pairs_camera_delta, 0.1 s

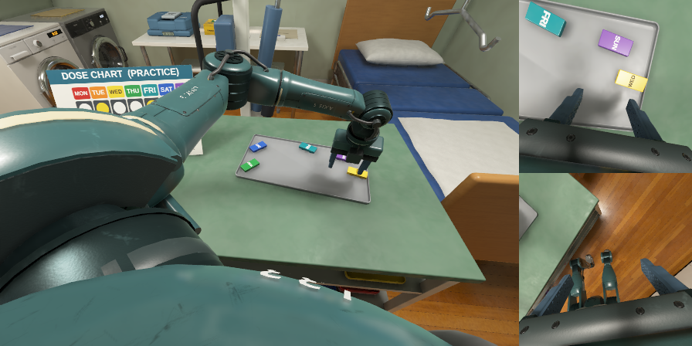R 372 77 138, 0 68 73, 71 51 -48, 110. L 249 -19 616, 7 53 84, 94 25 -24, 71. Base. Head 45 47. Camera 498, 0 -68 -73

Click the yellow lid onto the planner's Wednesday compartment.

R: position x=+0 y=+0 z=+0 | L: position x=+35 y=+2 z=+3 rotation rx=+0.3 ry=+3.2 rz=+2.7 | base forward=+0 left=+0 turn_left=+0.0
